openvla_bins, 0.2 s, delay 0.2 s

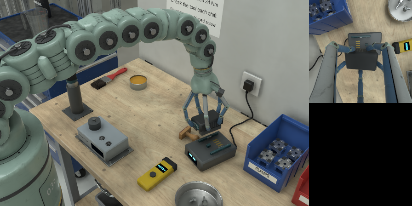R 192 60 1164, 18 81 56, -88 -13 46, 79, tips 0 -38 192, 38 -12 193, 35 48 192, -24 33 195, -52 -17 192. Camera 906, 0 -79 -62

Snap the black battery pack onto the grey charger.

131 136 129 128 128 128 91 128 128 128 128 128 128 128 128 128 128 128 128 128 128 128
